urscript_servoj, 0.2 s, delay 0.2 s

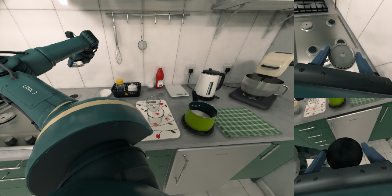R joints 72 105 -73 136 -48 48 -53, 319 -239 168, 29 73 -61, 93 -37 0, 100. L joints 69 133 -62 90 -130 95 77, -14 801 316, -47 66 -58, 82 57 -1, 72. Torso joints 412. Base. Head 62 33. Camera 71 78 461, 39 74 -54, 88 -47 0
servoj([1.2627, 1.8280, -1.2703, 2.3764, -0.8338, 0.8410, -0.9187]) # right
rq_move(24) # right
servoj([1.2053, 2.3280, -1.0751, 1.5648, -2.2664, 1.6502, 1.3436]) # left
rq_move(89) # left
set_torso([0.412])
set_base([0.000, 0.000, 0.0000])
set_head([1.0833, 0.5759])

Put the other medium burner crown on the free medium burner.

servoj([1.2628, 1.8275, -1.2706, 2.3743, -0.8322, 0.8416, -0.9204]) # right
rq_move(47) # right
servoj([1.2042, 2.3272, -1.0741, 1.5661, -2.2671, 1.6519, 1.3448]) # left
rq_move(111) # left
set_base([-0.109, 0.043, 0.0470])
